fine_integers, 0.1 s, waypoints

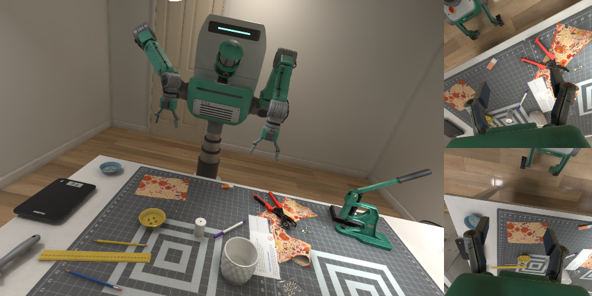R 417 -205 234, 8 0 -100, 4 100 0, 94. L 512 297 229, -1 0 -100, 19 98 0, 102. Base. Camera 1451 146 655, -91 -4 -42, -13 98 18
41742,-20482,23352,553,30578,0,9398,51158,29666,22946,-2962,-31209,2,10200,0,0,0

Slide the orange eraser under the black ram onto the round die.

47493,-25766,20352,1203,29470,-93,7406,50565,26560,18946,-5414,-30950,-52,8771,-3,-5,3
